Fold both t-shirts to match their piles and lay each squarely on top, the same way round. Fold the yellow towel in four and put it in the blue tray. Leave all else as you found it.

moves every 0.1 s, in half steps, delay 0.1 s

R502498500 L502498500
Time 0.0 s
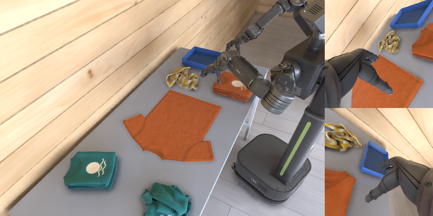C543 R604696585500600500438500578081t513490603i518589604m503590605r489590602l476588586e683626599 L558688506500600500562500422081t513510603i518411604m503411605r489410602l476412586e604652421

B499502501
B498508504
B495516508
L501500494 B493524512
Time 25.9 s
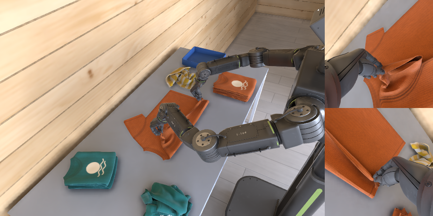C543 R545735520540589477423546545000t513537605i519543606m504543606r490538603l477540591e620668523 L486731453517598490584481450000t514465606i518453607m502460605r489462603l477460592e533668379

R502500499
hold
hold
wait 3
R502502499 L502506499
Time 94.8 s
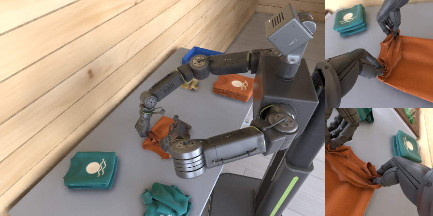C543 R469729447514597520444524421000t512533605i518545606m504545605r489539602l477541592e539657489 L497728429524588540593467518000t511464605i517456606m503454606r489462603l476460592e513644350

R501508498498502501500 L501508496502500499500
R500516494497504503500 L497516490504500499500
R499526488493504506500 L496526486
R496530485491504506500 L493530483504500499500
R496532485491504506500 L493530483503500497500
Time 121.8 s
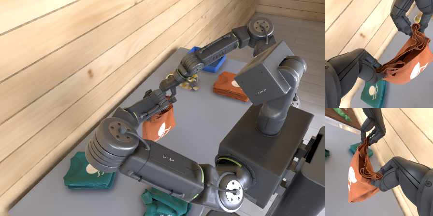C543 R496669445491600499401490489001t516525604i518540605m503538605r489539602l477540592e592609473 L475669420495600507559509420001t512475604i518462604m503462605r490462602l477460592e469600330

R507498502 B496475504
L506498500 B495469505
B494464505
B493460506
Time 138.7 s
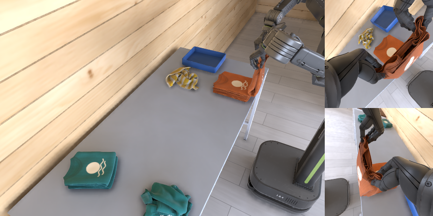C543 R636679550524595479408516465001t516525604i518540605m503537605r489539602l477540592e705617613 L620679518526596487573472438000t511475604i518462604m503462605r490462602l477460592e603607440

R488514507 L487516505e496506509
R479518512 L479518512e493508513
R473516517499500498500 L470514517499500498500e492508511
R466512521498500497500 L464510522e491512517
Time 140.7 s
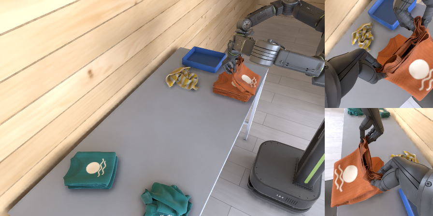C543 R607697567535589472409525465001t516525604i518540605m503537605r489539602l477540592e682634608 L590697535538591480568459439000t511475604i518462604m503462605r490462602l477460592e596623457

R475546516497502495500 L472546516498500497500
R478546514 L476544514498500497500
R482544513498500497500 L477544513498500497500
R483542510498500497500e468530479 L481544511497502495500
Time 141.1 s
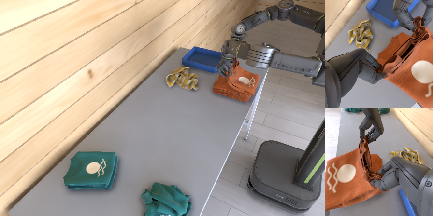C543 R602705570538587469410527465001t516525604i518540605m503537605r489539602l477540592e677640606 L585704538540589478566455440000t511475604i518462604m503462605r490462602l477460592e595630462

R486542508497502495500 L483542510
R488540507499502494500 L486540508498502497500
R492536507 L490536506498500497500
R496524505 L493526504
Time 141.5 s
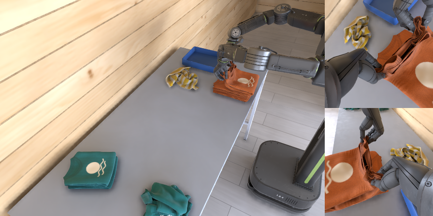C543 R599712572540586468411529465001t516525604i518540605m503537605r489539602l477540592e673645603 L582711540543587477564453440000t511475604i518462604m503462605r490462602l477460592e595636466

R499512503500500500500
hold
R502500499
hold
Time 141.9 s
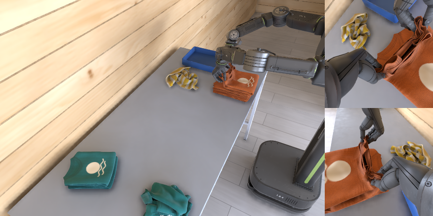C543 R599715572541585467411530465001t516525604i518540605m503537605r489539602l477540592e672648602 L581715541544587476564451440000t511475604i518462604m503462605r490462602l477460592e595638468

hold
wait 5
R500500500499502498500 L496502500499502498500
R497504502498502497500 L491506505498504497500e505510520
R493508504497504495500 L486510508497504495500
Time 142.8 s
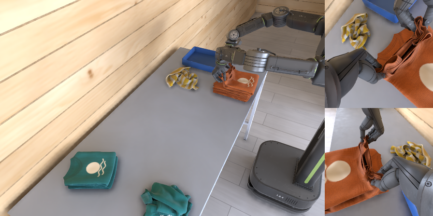C543 R598715572541585467411530466001t516525604i518540605m503537605r489539602l477540592e672648601 L581715541544586476563451440000t511475604i518462604m503462605r490462602l477460592e595639468

R493512504497504495500 L483512510497504495500
R494514506496504493500 L485512511497504495500
R495512507496504493500 L485512511497504495500
R495512507496504493500 L489512509496506493500
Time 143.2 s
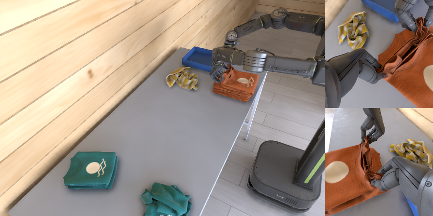C543 R597717573543583464411532467001t516525604i518540605m503537605r489539602l477540592e670650599 L578717543546585473560448440000t511475604i518462604m503462605r490462602l477460592e596641472

R497514506498504492500 L488514507496506493500
R496512505498504492500 L491514508496504493500
R496512505498504492500 L493514504497504495500
R497510504497504495500 L495510503499504494500
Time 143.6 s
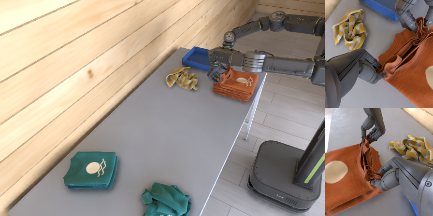C543 R596719574546580462412535469001t516525604i518540605m503537605r489539602l477540592e667653597 L576719544549582470556444439000t512475604i518462604m503462605r490462602l477460592e597646477

R499510503497504495500 L498508501499504494500
L500506500
L502504499
Rt501531486
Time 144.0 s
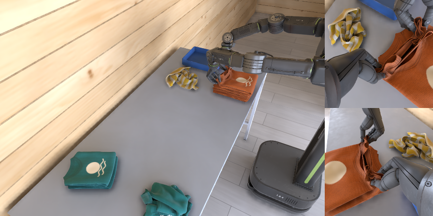C543 R595721575547578459412537470001t516525604i518540605m503537605r489539602l477540592e665655594 L576721545551580468553442439000t512475604i518462604m503462605r490462602l477460592e599649480

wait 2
R502498499 L501496497t505470487
R500496500t500525490i498488494m501497497r500503501l499503500 L499496498t504475490i498510494m501504496r499497500l499497500
R498496501t498510497i499503500m500509500r499512501l498510501 L497496499t502490497i500493501m500490500r499487501l497488501
Rt497496501i500516501m500518501r498521502l499517500 L497496499t501504501i500483502m500484501r499481500l498479501
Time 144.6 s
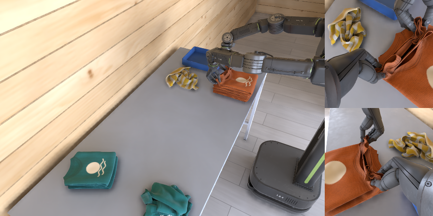C543 R595721575547578459412537470002t516526604i518541605m503539605r489540602l477541592e665655594 L575721545551580468553442439001t512474604i519461604m503460605r489460602l477459592e599649481

R499496503t497492501i500516501m500521502r500514500l501517500 L497496499t501509501i499482501m500484500r500485500l501483500
Rt497490501i500517499m501515500r501507499l501512499 L498496501t500512501i499483499m500488499r501493499l502490499
R500496500t499494500i500508499m500506499r501504499l501506499 L500496500t500506500i499492499m500493499r501495499l502496499
R500496500t499498500i500503499l500503499 L500496500i500498500
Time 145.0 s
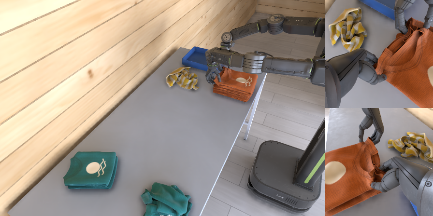C543 R594721576547578459412537470028t513519605i518560606m504560606r489556602l477560592e664655593 L574721545551580468553442439027t513481604i518440605m503443605r489443602l476440592e599649481

R498494501i500499500 L500494500r500497500
Rt500501500l500501500 L498494501t500499500
R498496501
R498496501 L497496499
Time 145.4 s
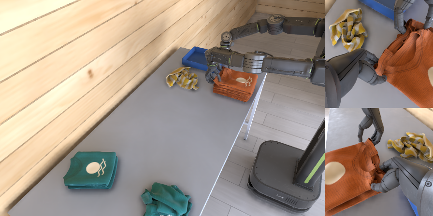C543 R594720576547578459412537470029t512519605i518560605m503560605r489560603l477562591e664655593 L574720546551580468553442439029t513481604i518440606m503440605r490440602l477438592e599649482

R491492508503500505500 L492494502502500503500
R483488514507500512500 L484492504504500507500
R480484518510500517500 L481490506507500512500
R482480521512500521500 L478488506508500514500
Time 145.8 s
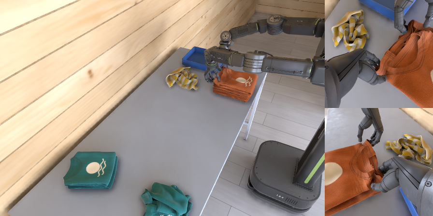C543 R591719578545580461411535470028t512519605i518560605m503560605r489560603l477562592e663655592 L572719546549581469554443438028t513481604i518440606m503440605r490440602l477438592e600650483

R487474521513500523500 L479486503509500516500
R491468521515500523500 L480484502509500516500
R494462522516500525500 L484480500510500517500
R497460520516500525500 L487478498510500517500
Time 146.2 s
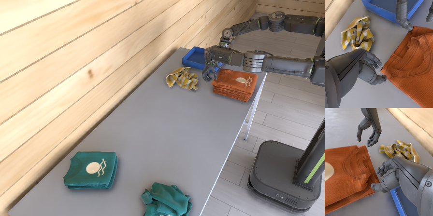C543 R588716582534588467407526473028t512519605i518560605m503560605r489560603l477562592e665652595 L568718548542586473559451436028t513481604i518440606m503440605r490440602l477438592e599648481

R501458518515502523500e532460532 L486474496511500519500
R503462517514508522500 L488472495511500519500
R505464518514514517500 L486468492511500519500e492466470
R506466519515520514500 L488468491513500518500e492466473
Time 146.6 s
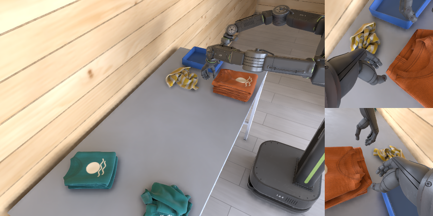C543 R588710585522594475404516477028t512519605i518560605m503560605r489560603l477562592e671646601 L565714548533592478563461433028t513481604i518440606m503440605r490440602l477438592e597644476

R509468520517524509500 L489468488513500518500
R510468522517526509500 L489468485513500518500
R513470523516528507500 L489468481513500518500
R514472522516528507500 L489468476513500518500
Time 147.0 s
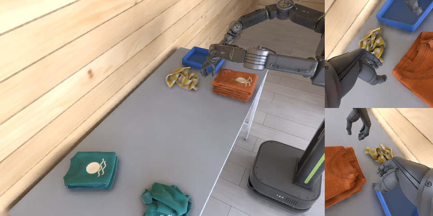C543 R588705589513597481401512491028t512519605i518560605m503560605r489560603l477562592e676638605 L562709546523596484567473431028t513481604i518440606m503440605r490440602l477438592e596638471

R517474522516526507500 L490468474513500518500
R517476522516526507500e517456502 L491468471513500518500
R519476521516524507500e518464504 L491470468512500516500
R521480520516524507500e520476507 L490470466511500515500
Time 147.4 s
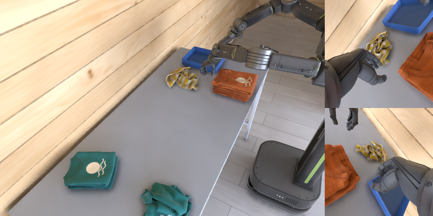C543 R590701593507599488401507507028t512519605i518560605m503560605r489560603l477562592e680629606 L560704542513599491569485429028t513481604i518440606m503440605r490440602l477438592e595632463

R520482519515522506500e521486509 L493472467511500515500
R521486518515522506500e520498512 L492472465511500515500
R520486516512520505500e520500512 L493474467510500513500
R520488514512518505500e518502511 L494476469509500511500
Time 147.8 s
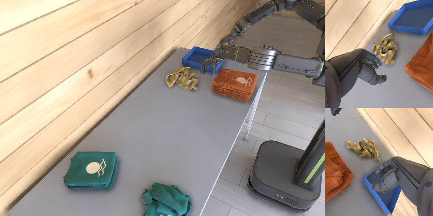C543 R593699597502600496402503520028t512519605i518560605m503560605r489560603l477562592e684626607 L558700537504600497570495429028t513481604i518440606m503440605r490440602l477438592e594628455

R515492510507512505500 L496482477
hold
hold
hold
